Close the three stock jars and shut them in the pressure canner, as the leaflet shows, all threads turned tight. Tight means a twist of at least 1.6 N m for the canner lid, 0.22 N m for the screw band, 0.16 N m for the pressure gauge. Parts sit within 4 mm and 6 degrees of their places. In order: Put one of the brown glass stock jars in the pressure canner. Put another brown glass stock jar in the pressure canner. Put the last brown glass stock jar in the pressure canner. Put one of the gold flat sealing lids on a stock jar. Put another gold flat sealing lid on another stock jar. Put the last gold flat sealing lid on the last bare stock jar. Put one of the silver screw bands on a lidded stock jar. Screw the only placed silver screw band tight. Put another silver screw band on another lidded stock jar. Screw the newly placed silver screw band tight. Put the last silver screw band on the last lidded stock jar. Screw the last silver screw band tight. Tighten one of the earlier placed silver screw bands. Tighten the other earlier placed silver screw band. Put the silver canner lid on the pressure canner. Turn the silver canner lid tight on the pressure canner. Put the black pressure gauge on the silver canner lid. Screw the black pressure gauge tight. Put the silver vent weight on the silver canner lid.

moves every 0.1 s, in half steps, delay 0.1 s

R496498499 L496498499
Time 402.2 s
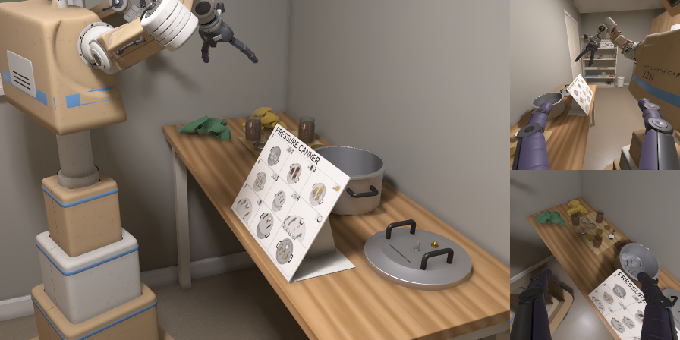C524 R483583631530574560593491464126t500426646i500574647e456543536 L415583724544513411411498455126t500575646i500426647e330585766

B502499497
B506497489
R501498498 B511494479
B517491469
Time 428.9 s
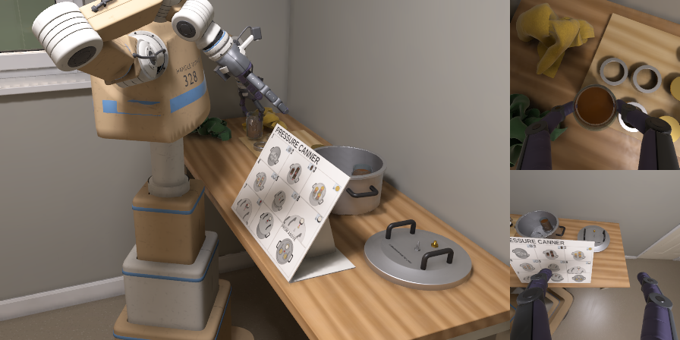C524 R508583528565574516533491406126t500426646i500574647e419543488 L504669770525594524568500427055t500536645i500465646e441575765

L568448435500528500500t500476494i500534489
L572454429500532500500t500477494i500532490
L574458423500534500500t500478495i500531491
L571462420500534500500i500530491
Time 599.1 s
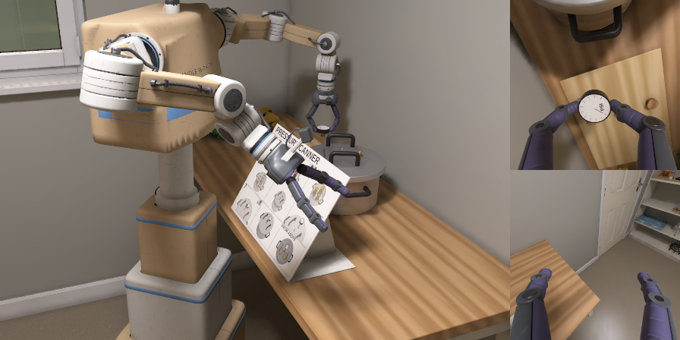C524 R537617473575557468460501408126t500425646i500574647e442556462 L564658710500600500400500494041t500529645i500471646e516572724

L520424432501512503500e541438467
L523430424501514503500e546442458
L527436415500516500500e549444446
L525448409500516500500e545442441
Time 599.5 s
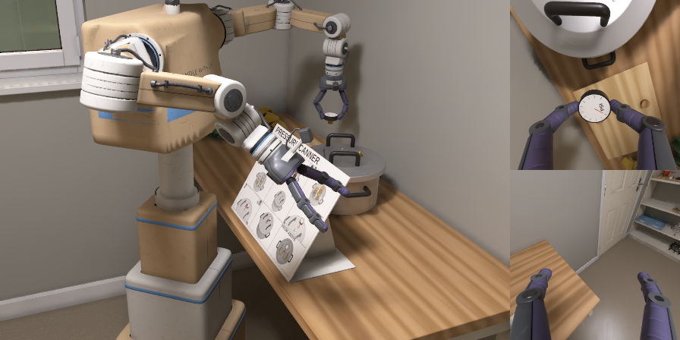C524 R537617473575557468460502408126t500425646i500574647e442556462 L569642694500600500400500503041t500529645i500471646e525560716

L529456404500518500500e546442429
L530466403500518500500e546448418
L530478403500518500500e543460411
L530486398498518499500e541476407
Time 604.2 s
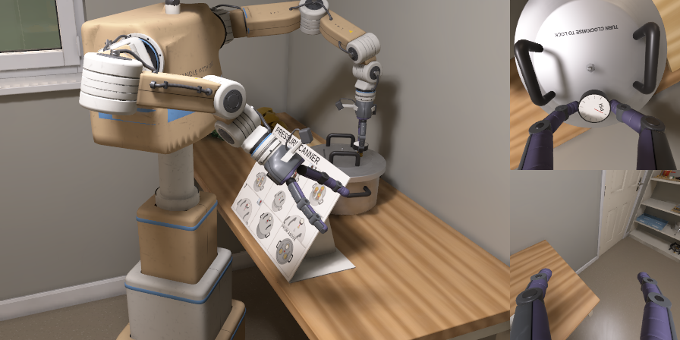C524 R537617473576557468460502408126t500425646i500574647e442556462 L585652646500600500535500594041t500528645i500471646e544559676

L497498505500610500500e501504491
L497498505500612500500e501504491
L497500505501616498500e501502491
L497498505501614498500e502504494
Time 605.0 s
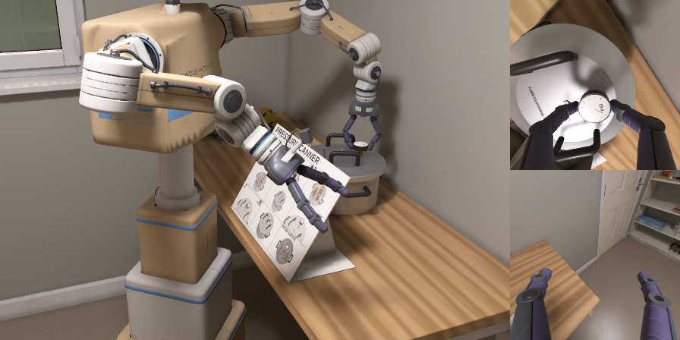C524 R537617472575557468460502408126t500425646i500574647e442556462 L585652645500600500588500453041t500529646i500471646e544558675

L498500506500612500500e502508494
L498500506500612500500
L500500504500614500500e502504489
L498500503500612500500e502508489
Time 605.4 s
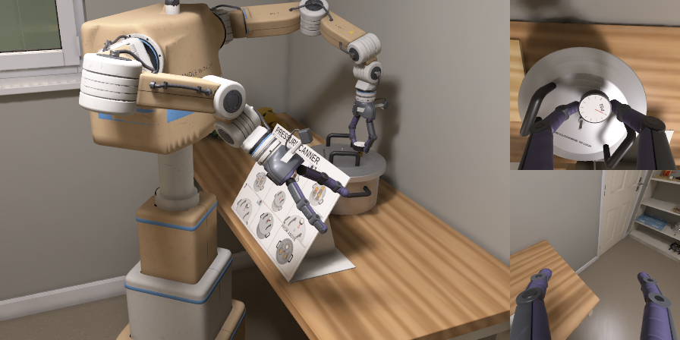C524 R537617473575557468460502408126t500425646i500574647e442556462 L585652645500600500523500403041t500529646i500471646e544559674

L498500503500612500500
L498500503500612500500
L498500503500598500500
L498500503498576499500
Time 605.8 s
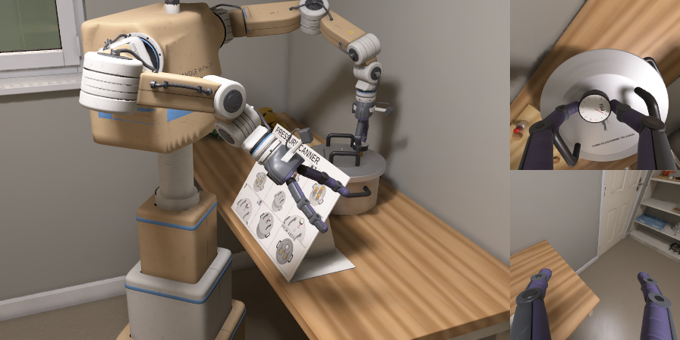C524 R537617473575557468460502408126t500425646i500574647e442556462 L584653645499600500444500417041t500529646i500471646e544556673

L498500503498544499500
hold
L498500503500502500500
hold
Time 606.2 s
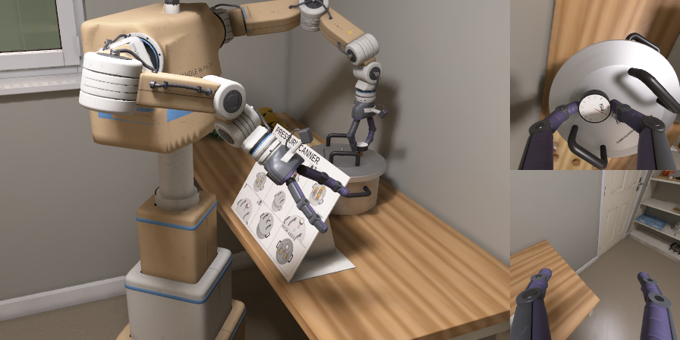C524 R537617473575557468460502408126t500425646i500574647e442556462 L584653645500600500423500436041t500529646i500471646e544555673

L498498503
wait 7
Lt500484496i500523493
Lt500492498i500512497
Lt500501500i500500501
Lt500502500i500498500
Lt500504500i500496500
Li500496500
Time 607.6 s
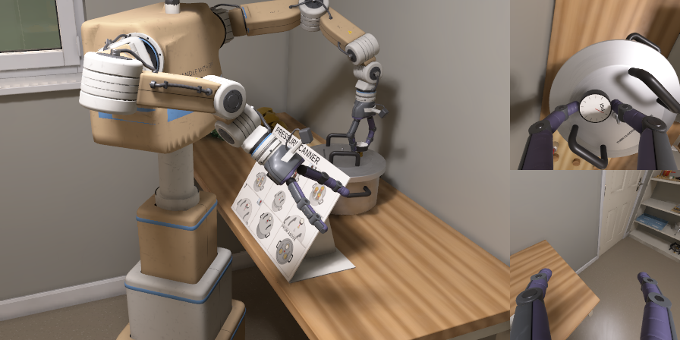C524 R537617473575557468460502408126t500425646i500574647e442556462 L585653646500600500424500435046t500532646i500469646e544555673

Li500497500
Lt500502500
Li500499500
L497498501500480500500i500499500
L499498502500450500500
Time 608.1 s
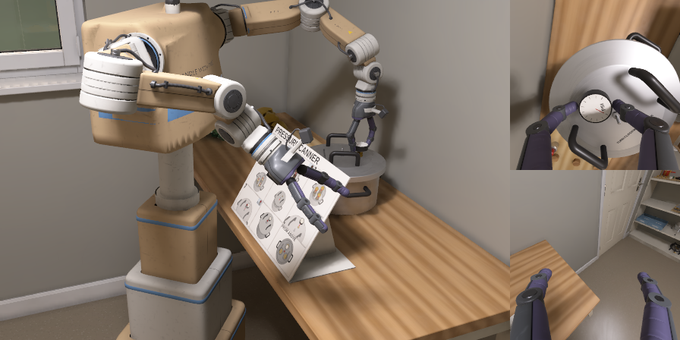C524 R537617473575557468460502408126t500425646i500574647e442556462 L585653646500600500425500434052t500535646i500466646e544556673

L498498503500422500500
L498498503500398500500
L498498503500386500500
L496498502500384500500
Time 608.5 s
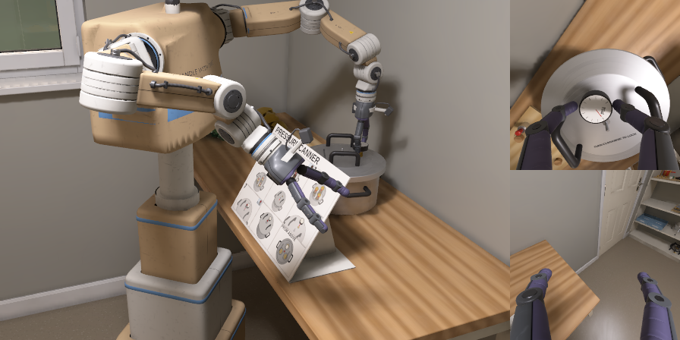C524 R537617473575557468460502408126t500425646i500574647e442556462 L585653646500600500479500402052t500535646i500466646e544559675

L496498502500384500500
L496498502500384500500
L498498503500382500500
L496498502500384500500e502508494
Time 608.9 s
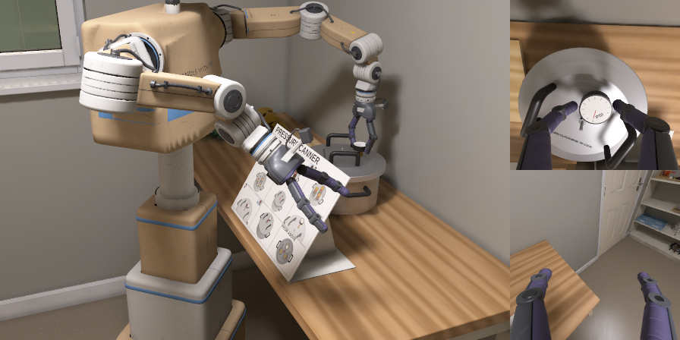C524 R537617473575557468460502408126t500425646i500574647e442556462 L585653646500600499562500422052t500535646i500466646e544564676

L496498502500384500500e502498494
L496498502500384500500
L494498501502386501500e504506491
L497496501500384500500e500494488
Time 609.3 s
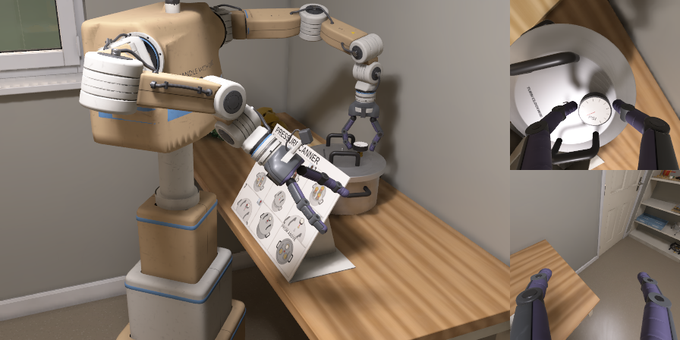C524 R537617473575557468460502408126t500425646i500574647e442556462 L585653646500600500600500498053t500535646i500466646e544564677

L496498502500386500500
L496498502500386500500e503502495
L496498502500384500500e501496491
L496496502500386500500
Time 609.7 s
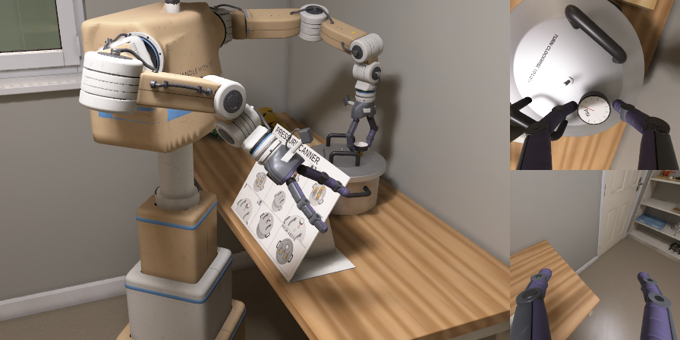C524 R537617473575557468460502408126t500425646i500574647e442556462 L585653646500600500566500575053t500535646i500466646e544563676

L497496501500384500500e502504489
L496498502500384500500e503502492
L497496501498382499500e499500494
L494498501500384500500e501500491
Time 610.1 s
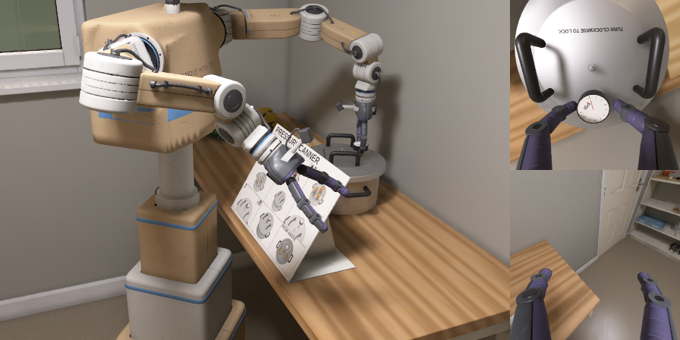C524 R537617473575557468460502408126t500425646i500574647e442556462 L585653646500600500484500599053t500535646i500466646e544564677

L497498501500386500500e504498491
L497498501500386500500e502502489
L496498502500384500500e501504491
L496498502500386500500e501502491
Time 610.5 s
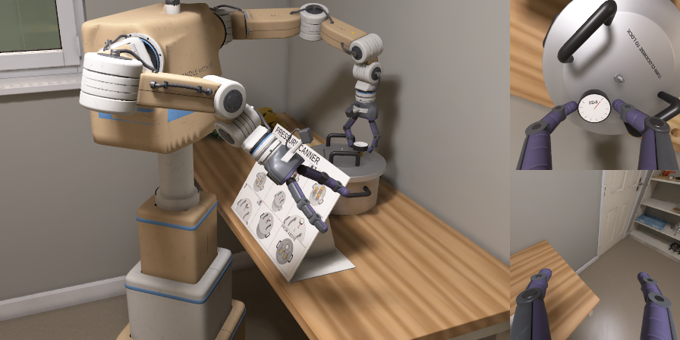C524 R537617473575557468460502408126t500425646i500574647e442556462 L585653646500600501414500552053t500535646i500466646e544563676

L496498502498394499500
L497496501498410499500
L499498502500442500500
L496498502500474500500
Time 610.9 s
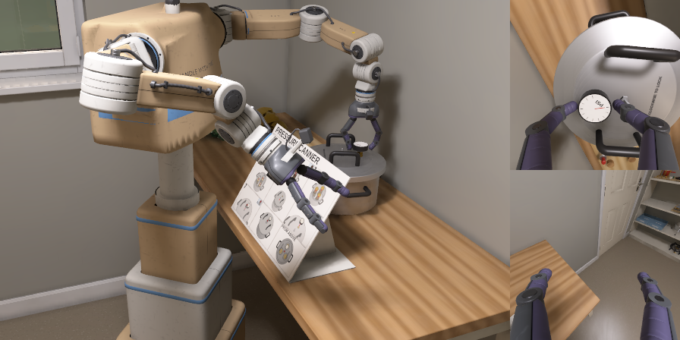C524 R537617473575557468460502408126t500425646i500574647e442556462 L585653646500600500402500482053t500535646i500466646e544565676

hold
hold
Lt500499500i500501500
Lt500489500i500511500
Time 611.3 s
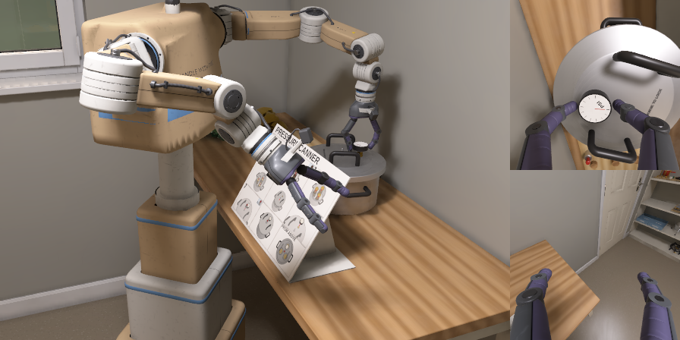C524 R537617473575557468460502408126t500425646i500574647e442556462 L584653646500600500403500476052t500535646i500466646e544565677

Lt500496499i500507499
Lt500496500i500504500
Lt500496499i500506499
Lt500488498i500515496
Lt500483495i500524492
L496498502500520500500t500483495i500525492
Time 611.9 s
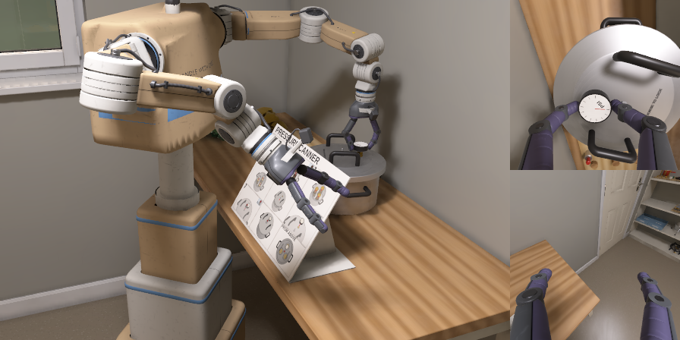C524 R537617473575557468460502408126t500425646i500574647e442556462 L584653646500600500403500476043t500530646i500471646e544565676

L498498503500550500500t500483495i500525492e500486488
L499498502500578500500
L496498502500600500500
L496496502500612500500t500483495
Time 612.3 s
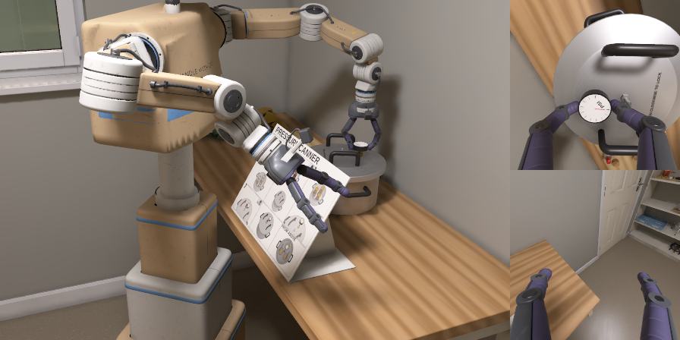C524 R537617473575557468460502408126t500425646i500574647e442556462 L585653646500600500402500520041t500529646i500471646e544562676

L496496502500612500500
L496498502500614500500
L495498504500612500500
L495498504500614500500e500496496
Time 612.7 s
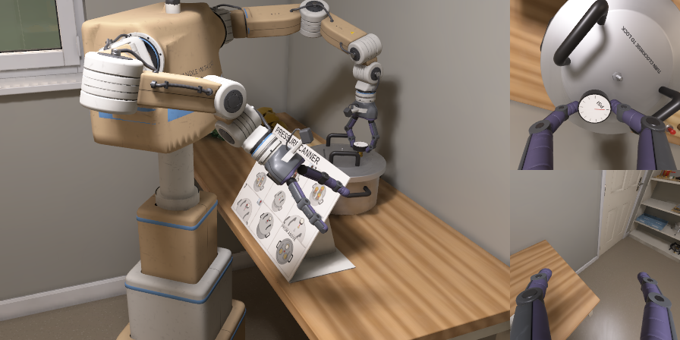C524 R537617473575557468460502408126t500425646i500574647e442556462 L585653646500600500450500587041t500529646i500471646e544559675

L495498504500614500500
L495498504500614500500e501502491
L495498504500612500500e502506494
L497498505500614500500e502506494
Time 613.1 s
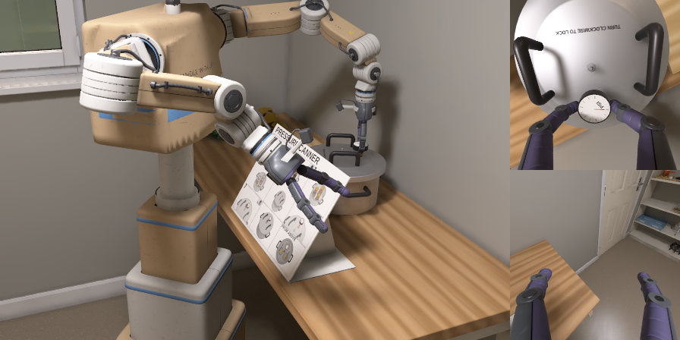C524 R537617473575557468460502408126t500425646i500574647e442556462 L585653646500600500534500594041t500529646i500471646e544559675

L497498505500612500500e502506494
L497498505501612498500
L497498505501612498500e502504494
L497498505502610501500
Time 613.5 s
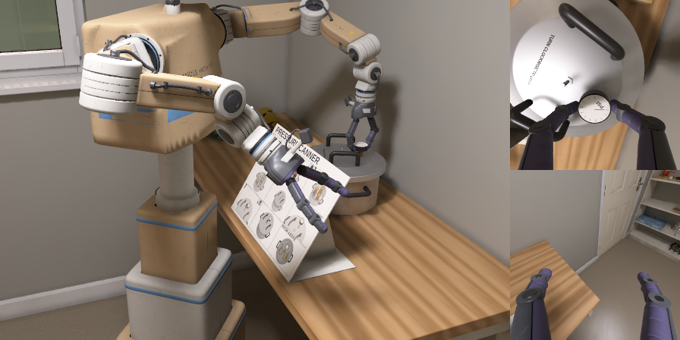C524 R537617472575557468460502408126t500425646i500574647e442556462 L585653645500600499593500536041t500529646i500471646e544559675

L498498506500614500500e502506494
L498498506501614498500e501508498
L498498506501612498500
L498498506500612500500e502504494
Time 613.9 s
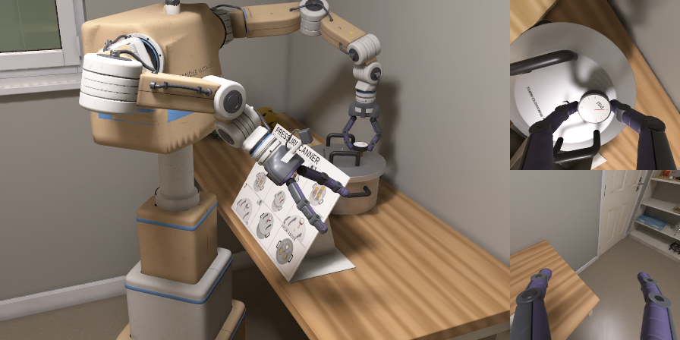C524 R537617472575557468460502408126t500425646i500574647e442556462 L585653645500600500588500453041t500529646i500471646e544558675

L498498506500614500500
L498498506500614500500e502506497
L500498504501612498500
L500498504500614500500e502504489
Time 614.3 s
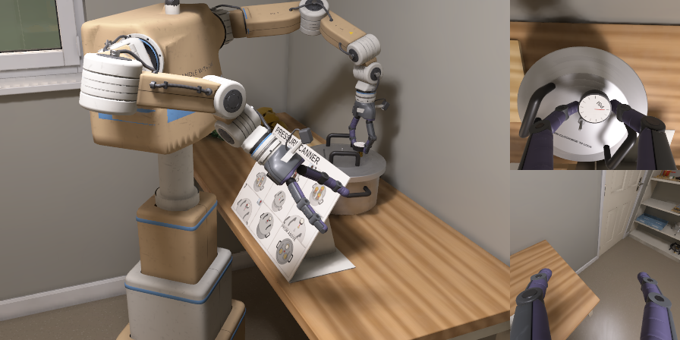C524 R537617473576557468460502408126t500425646i500574647e442556462 L584653645499600500522500403041t500529646i500471646e544558674

L500498504500612500500
L500498504498600499500
L500498504498584499500
L498496503500560500500
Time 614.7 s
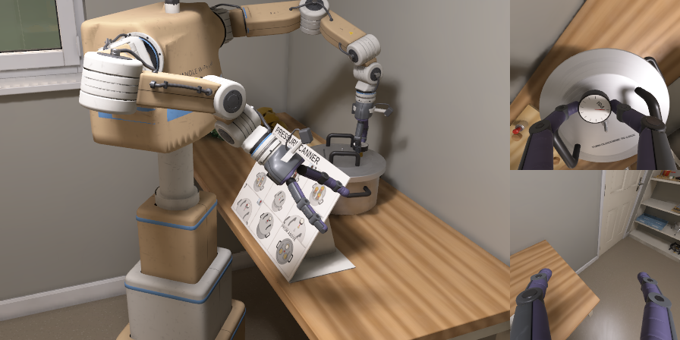C524 R537617473575557468460502408126t500425646i500574647e442556462 L584653646499600500446500416041t500529646i500471646e544557673

L499496502501526498500
hold
hold
Lt500488497i500518495
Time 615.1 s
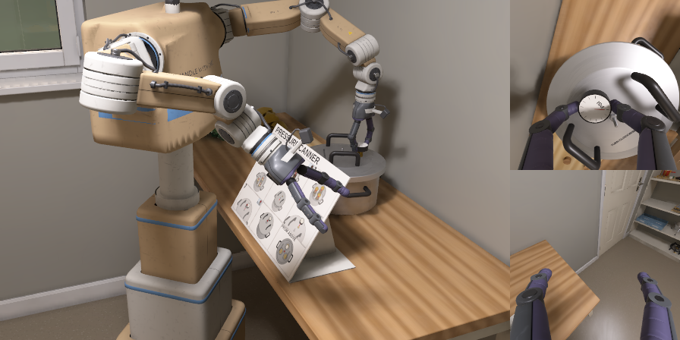C524 R537617473575557468460502408126t500425646i500574647e442556462 L584653646500600500431500427041t500529646i500471646e544556673

Lt500496499i500505499
Lt500501500i500499500
Lt500503500i500497500
Lt500504500i500496500
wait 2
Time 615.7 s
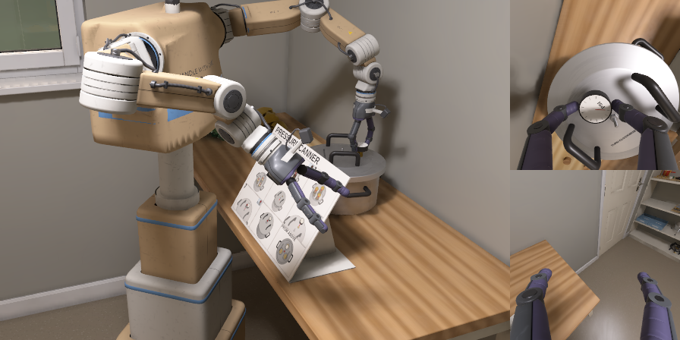C524 R537617473575557468460502408126t500425646i500574647e442556462 L585653645500600500432500427050t500534646i500467646e544556673

Lt500501500i500498500
L498498503500492500500t500501500
L498498503500466500500
L496498502500436500500
L496498502500410500500
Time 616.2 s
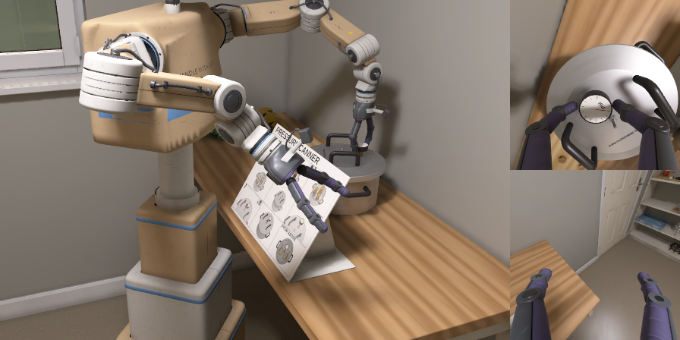C524 R537617473575557468460502408126t500425646i500574647e442556462 L585653646500600500445500416053t500535646i500466646e544557673

L498498503500392500500
L498498503500388500500
L498498503498388499500
L496498502498388499500
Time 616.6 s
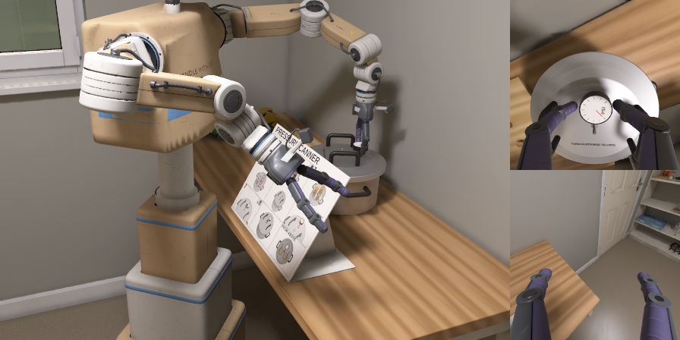C524 R537617473575557468460502408126t500425646i500574647e442556462 L585653646500600500522500402053t500535646i500466646e544561675

L496498502500386500500
L496498502500388500500e500508493
L496498502500388500500
L496498502500386500500e500500493
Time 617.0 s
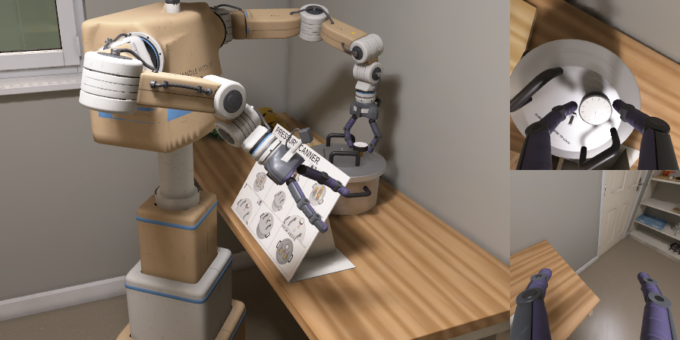C524 R537617473575557468460502408126t500425646i500574647e442555462 L585653646500600500588500452053t500535646i500466646e544564676

L496498502500386500500
L497494501500388500500e501502491
L496496502500384500500e501498491
L496498502500386500500e501498491
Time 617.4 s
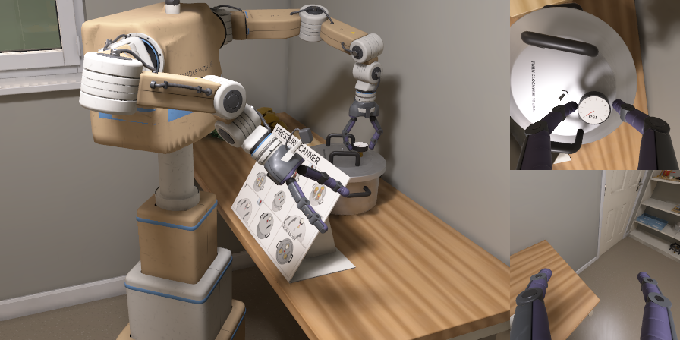C524 R537617473576557468460502408126t500425646i500574647e442556462 L585653646500600500593500536053t500535646i500466646e544564676

L494498501500386500500e501500491
L494498501500388500500
L496498502500388500500e501504491
L497498501498388499500e500496493
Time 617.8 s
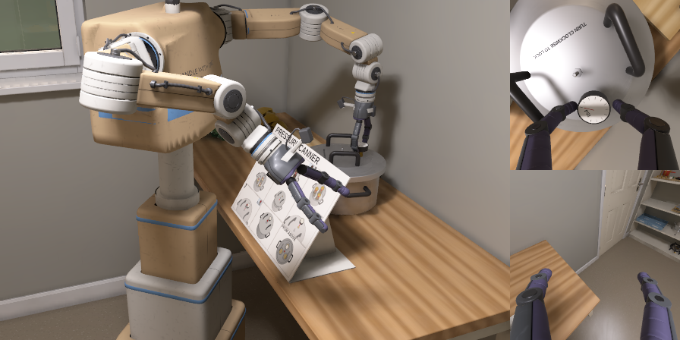C524 R537617473575557468460502408126t500425646i500574647e442556462 L584653646500600501534499594053t500535646i500466646e544564676

L497496501498386499500
L496496502500386500500e503502492
L496498502499388502500
L497498501500388500500e504500491
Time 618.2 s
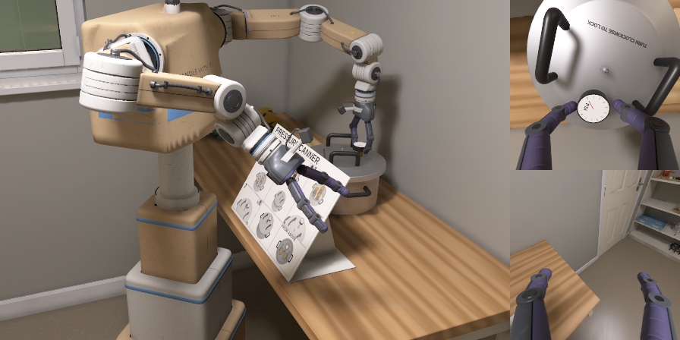C524 R537617473575557468460502408126t500425646i500574647e442556462 L584653646500600501451500587053t500535646i500466646e544564676

L497498501500386500500e502496489
L497496501500386500500
L496498502500388500500e503500492
L498498503500404500500
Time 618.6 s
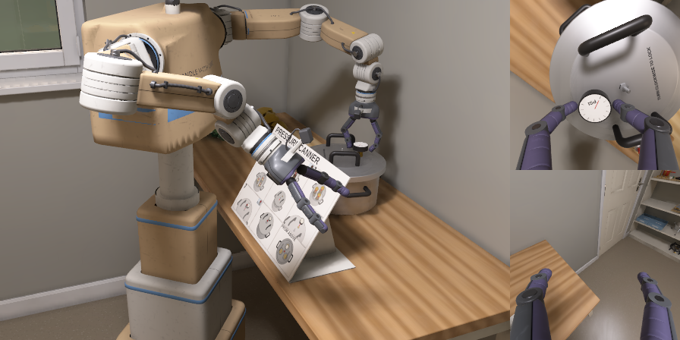C524 R537617473575557468460502408126t500425646i500574647e442556462 L584653646499600500402499520053t500535646i500466646e544564676

L497498501498426499500
L497500501500460500500
L496498502
hold
